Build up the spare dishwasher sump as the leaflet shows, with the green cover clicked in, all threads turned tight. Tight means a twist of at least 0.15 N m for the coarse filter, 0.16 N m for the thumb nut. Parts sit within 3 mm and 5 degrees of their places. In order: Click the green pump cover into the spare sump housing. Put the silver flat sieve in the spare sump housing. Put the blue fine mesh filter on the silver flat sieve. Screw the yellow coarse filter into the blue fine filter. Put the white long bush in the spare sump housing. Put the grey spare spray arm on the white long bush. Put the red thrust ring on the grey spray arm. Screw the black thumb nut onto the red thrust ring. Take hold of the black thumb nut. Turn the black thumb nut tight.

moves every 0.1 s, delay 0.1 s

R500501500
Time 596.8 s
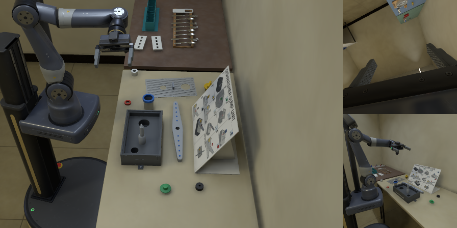C543 R451708531497525403599490494110e369682578

B502500506
B509502520
B517504538
B522505552
B524505557
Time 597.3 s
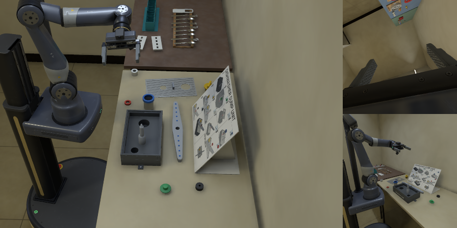C543 R460708538505525403599490503110e373682578

B522505553
B517504542
B510502525
hold
hold
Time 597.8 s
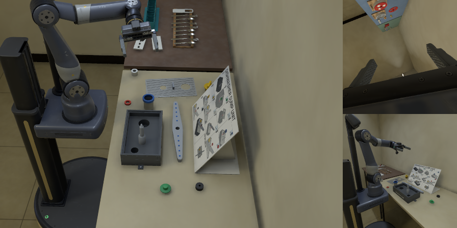C543 R476709553519525405598490518110e384682579

hold
hold
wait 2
R498505498502501500500
R494513495506502499500
R490522493511504498500
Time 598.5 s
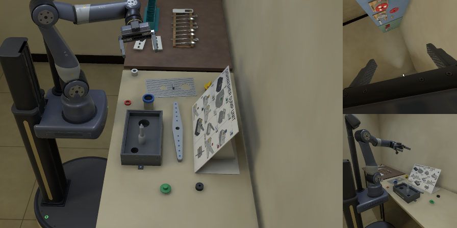C543 R474710552518527406598490516110e384682578

R485530492515507497500
R481536493519509496500
R477541496523511494500
R473545500526513492500
R472547506528516491500
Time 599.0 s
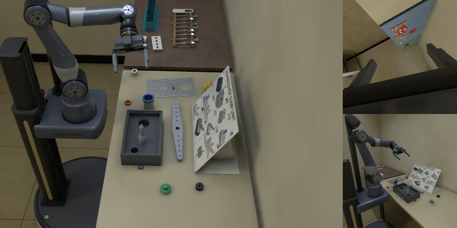C543 R465728548508557418598479495110e378683579

R473546514530519490500
R475543521530521489500
R478538526530521488500
R482532530530523487500
R488525532528523488500
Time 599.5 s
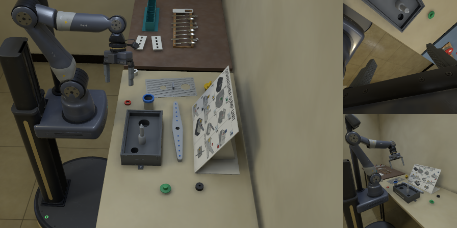C543 R451751558502592460581475447110e367687583

R493519532525522489500
R497513530523520490500
R500508526520518491500
R501504520516515493500
R502502514512511495500
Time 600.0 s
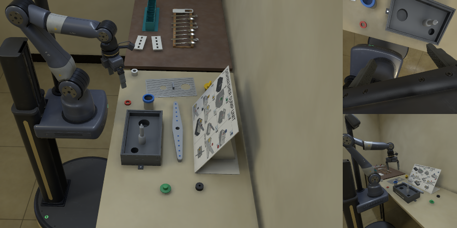C543 R448758574513599499550493414110e358690591

R502502510508507497500
R501501504504503499500
hold
hold
hold
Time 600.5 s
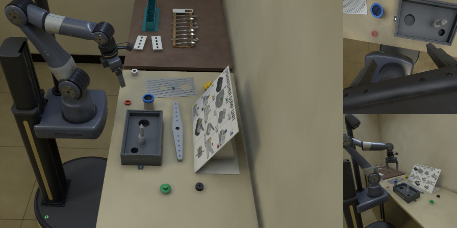C543 R449758577517598508542500409110e357692594

hold
hold
R500502500
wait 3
R505508491500502499500
R511515481501505499500
R518521471501509498500
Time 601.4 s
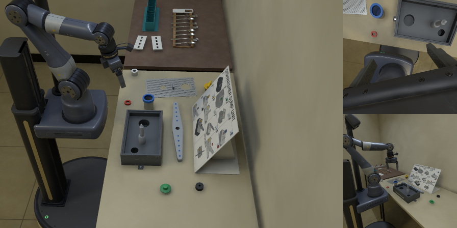C543 R449760576518598508541500409110e358691595

R523525463500512497500
R526528457500516497500
R527528454501518496487
R527526452500520495500
R527525451500522495474
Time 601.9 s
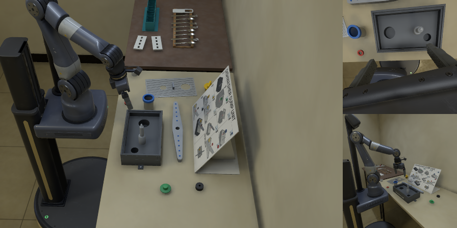C543 R462773555524597505517501402108e381683594

R527524452499523495500
R527524451498523495477
R526523451498523495500
R527524450498523494478
R527524451498523495500
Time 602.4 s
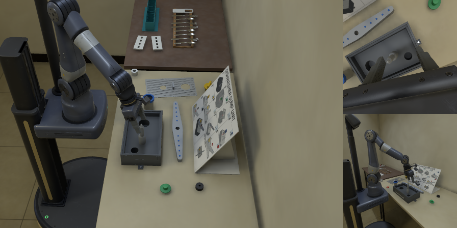C543 R476786528532595492475500403067e404682578

R526525451497522496500
R526527452497520496500
R526528454497518496500
R524529459497515497500
R521529467498512497500
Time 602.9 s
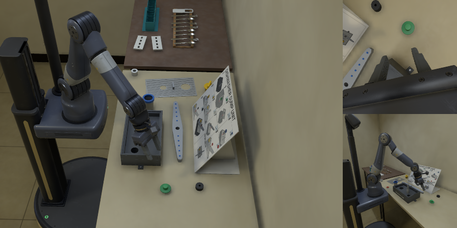C543 R490801502533591476440500420051e425689559

R515525478498508498500
R510519488499504499500
R506510496
R502504499
hold
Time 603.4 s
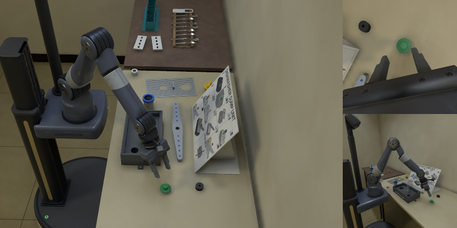C543 R497812491531590470431500428051e436697549

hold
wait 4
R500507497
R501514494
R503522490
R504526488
